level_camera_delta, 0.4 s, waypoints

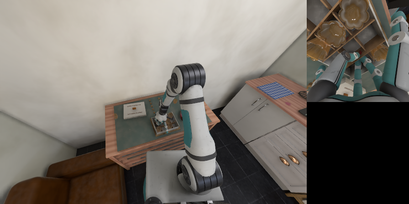R 58 846 447, -10 99 -11, -96 -13 -26, 2, tips 0 -6 145, 104 -33 136, 6 8 148, -6 9 148, -103 -33 137. Base. Camera 899, 0 77 64, 100 0 0

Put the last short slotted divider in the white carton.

R501506499500500500498t500501499i501500499m499500499r500500500l500500499 B500500500
